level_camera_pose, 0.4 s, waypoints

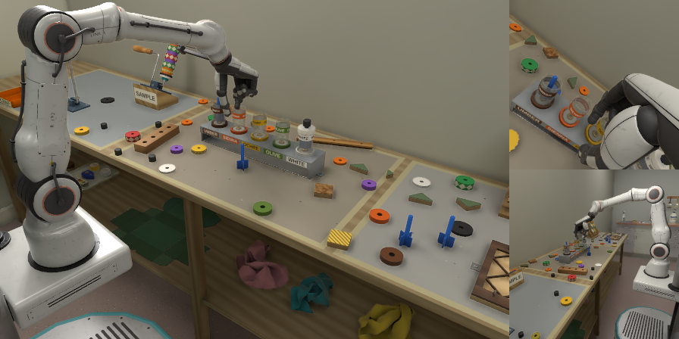R -64 533 1320, 1 100 2, 55 -3 83, 22, tips 21 36 176, 27 97 178, 4 62 106, -14 57 94, -30 55 84. Base. Camera 1518, 0 50 86, 100 -1 0
R484633580501600502555497583022t500500500i500500500m500500500r500500500l500500500 B500500500

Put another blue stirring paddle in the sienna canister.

R491642562500600500559500581022i501500500m498500500
